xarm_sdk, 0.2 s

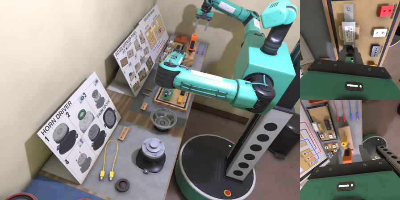R 404 -521 256, -1 0 -100, -100 -2 1, 58. L 480 -52 53, 1 0 -100, -97 23 0, 23. Base. Camera 371 1124 950, 14 -73 -67, -95 -29 12
right.set_servo_cartesian([403.7, -520.8, 256.2, 179.6, 0.2, -89.1])
right.set_gripper_position(447)
left.set_servo_cartesian([479.6, -52.0, 52.7, -179.7, 0.2, -103.6])
left.set_gripper_position(177)
base.move(0.0, 0.0, 0.0)

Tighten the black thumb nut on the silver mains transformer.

right.set_servo_cartesian([403.5, -521.1, 255.6, 179.6, 0.2, -89.1])
left.set_servo_cartesian([478.6, -53.3, 51.9, -179.8, 0.2, -131.6])
left.set_gripper_position(100)
